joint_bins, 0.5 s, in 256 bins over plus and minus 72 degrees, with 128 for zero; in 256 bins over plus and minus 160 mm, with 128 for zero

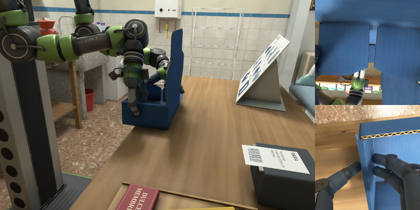R joints -21 4 97 -39 -106 -77, 491 -135 918, 12 5 -99, -1 100 5, 15, tips 0 -18 144, 12 15 144, -12 14 145. L joints 11 -1 81 75 -58 162, 506 88 917, -1 -91 -42, 100 -2 2, 126, tips 0 90 136, 12 -78 145, -12 -80 143. Torso joints 740. Base. Camera 715 -779 1206, -23 90 -37, 97 25 3

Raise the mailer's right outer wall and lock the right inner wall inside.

140 128 141 157 129 127 43 128 126 129 128 131 130 128 132 129 128 128 128 128 128 128 255 128 128 128 128 128 128 128 128 128 128 128 128 128
